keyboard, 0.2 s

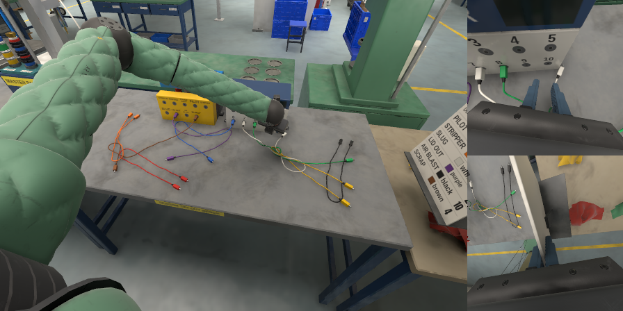R 683 292 429, -20 98 4, 96 20 -20, 4. L 171 594 757, 21 79 58, 88 11 -46, 25. Base. Head 19 45. Camera 671, 0 71 71, 100 1 0

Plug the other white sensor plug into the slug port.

R> x4 L> d26 f21 s13 i2 e4 j1
